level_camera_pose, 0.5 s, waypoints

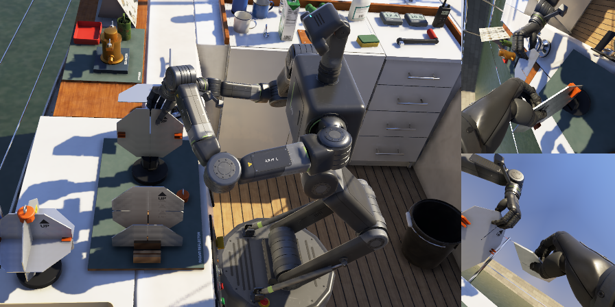R -98 1150 1478, -82 19 -53, -11 -98 -18, 0, tips 17 35 125, 21 46 116, 5 46 113, -11 44 113, -22 45 101. L -105 1109 1289, -37 90 -25, 7 -24 -97, 0, tips 17 -32 125, 20 -44 114, 5 -43 111, -11 -44 113, -22 -44 101. Base. Camera 1359, 8 69 72, 99 -11 0
R475787620418519447489402482000t500500500i500500500m500500500r500500500l500500500 L474777572463590475507476403000t500500500i500500500m500500500r500500500l500500500 B500500500

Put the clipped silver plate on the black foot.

R475787620417519447489402482000t503538481i498487490m500488489r500500501 L474784572463589475507476403000t500470489i499511492m500512490l499499500
